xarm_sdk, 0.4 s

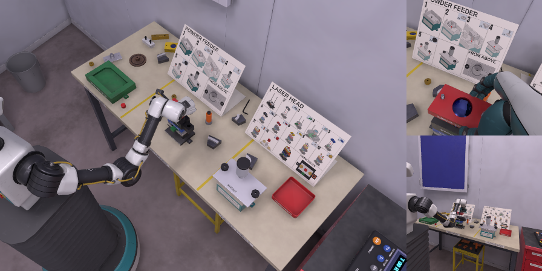R 625 -286 210, 9 38 -92, 98 -20 1, 50, tips 16 14 124, 23 79 126, 6 79 125, -10 43 56, -22 42 51. Base. Camera -149 -911 1503, 46 30 -84, 54 -84 0
arm.set_servo_cartesian([624.9, -286.2, 210.0, 179.3, -23.2, 78.7])
arm.set_gripper_position(444)
arm.move_thumb(15.6, 14.0, 124.2)
arm.move_index(22.9, 79.2, 125.6)
arm.move_middle(6.3, 79.0, 125.1)
arm.move_ring(-10.4, 42.8, 56.1)
arm.move_little(-22.0, 42.1, 51.0)
base.move(0.0, 0.0, 0.0)

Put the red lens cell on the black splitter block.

arm.set_servo_cartesian([624.8, -286.8, 173.5, 179.0, -22.9, 78.8])
arm.set_gripper_position(314)
arm.move_thumb(15.5, 41.9, 118.2)
arm.move_index(22.6, 64.2, 123.4)
arm.move_middle(5.4, 65.1, 122.2)
arm.move_ring(-10.7, 42.4, 55.8)
arm.move_little(-21.4, 41.6, 51.7)
base.move(0.0, 0.1, 0.0)
